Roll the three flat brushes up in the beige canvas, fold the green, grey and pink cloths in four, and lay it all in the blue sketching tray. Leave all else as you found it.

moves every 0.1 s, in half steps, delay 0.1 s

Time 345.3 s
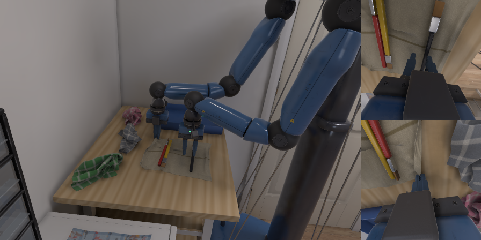C527 R483644493500600500401500512001e562579505 L520638453501600501599499486029e588587411

hold
hold
hold
hold
L500504500
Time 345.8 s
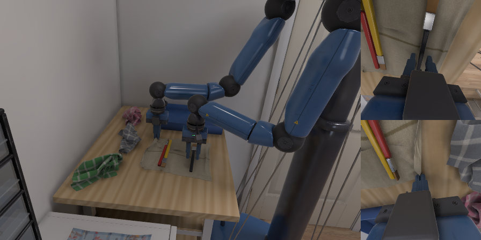C527 R483644493500600500401500512001e562579505 L523641452501600501599499486029e590587409

L500508500501500502497
L500512500
L502514501
L501510502
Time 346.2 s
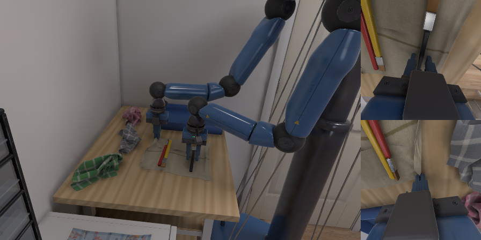C527 R483644493500600500401500512001e562579505 L523643452500600501599500486026e590587409

L500508500
hold
hold
L500498500500500500497
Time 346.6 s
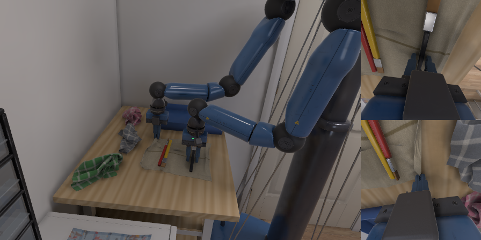C527 R483644493500600500401500512001e562579505 L523644452500600501599500486026e591587409

hold
hold
hold
L500500500500500500497
hold
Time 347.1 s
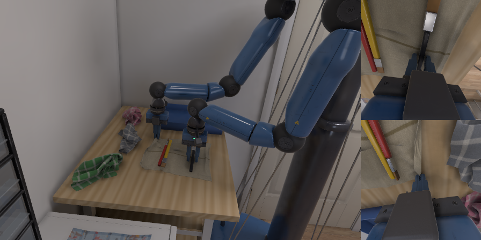C527 R483644493500600500401500512001e562579505 L523644452500600501599500486020e590587409

L502500499500500500497
hold
hold
L500500500500500500497
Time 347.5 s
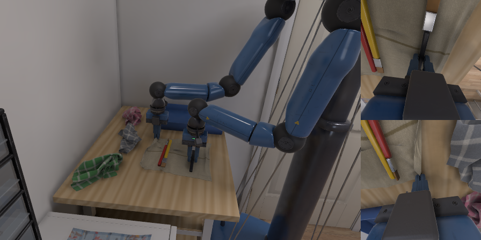C527 R483644493500600500401500512001e562579505 L523644452500600501599500486017e591587409

hold
L500498500500500500497
hold
L500500500500500500497
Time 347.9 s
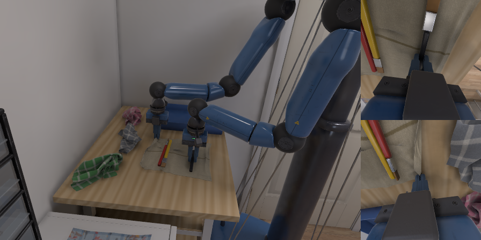C527 R483644493500600500401500512001e562579505 L523644452500600501599500486013e591587409

hold
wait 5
L498492501
L498484501
L496482501
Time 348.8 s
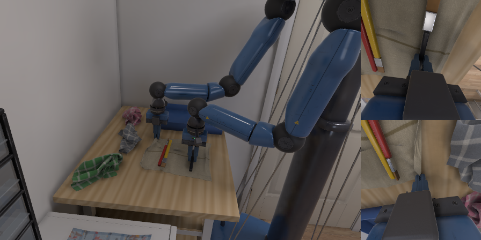C527 R483644493500600500401500512001e562579505 L523643452500600501599500486012e590587409

L492484502
L485490504
L475496507
L463500510500498500500
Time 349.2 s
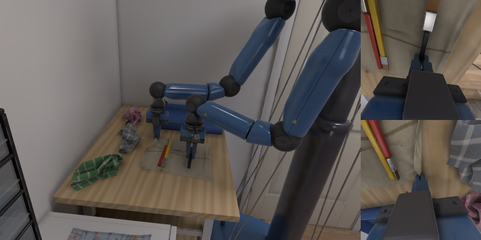C527 R483644493500600500401500512001e562579505 L520641453500600501599500486012e589587410

L453500510
L447500512500498500500
L447500512500498500500
L457498511500498500500
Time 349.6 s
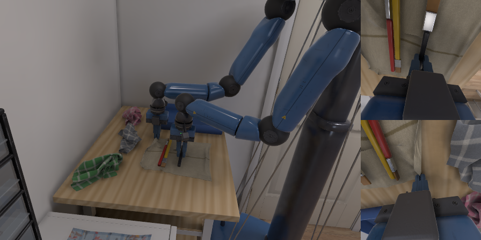C527 R483644493500600500401500512001e562579505 L510641455501600501599499488012e580585415

L469498508
L481502505
L488506503
L492510502
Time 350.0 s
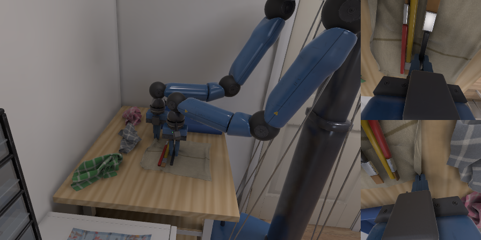C527 R483644493500600500401500512001e562579505 L503641457501600501599499488012e573583418

L494512502
L496512501
L498508501
L500504500
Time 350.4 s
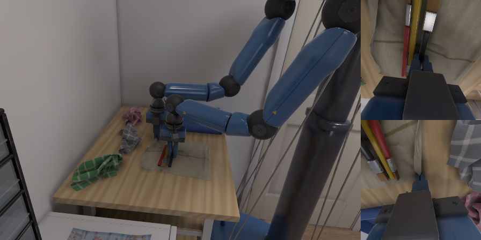C527 R483644493500600500401500512001e562579505 L502644457501600501599499488012e572582418

L502500499500500500503
hold
L504500501500500500509
L504500501
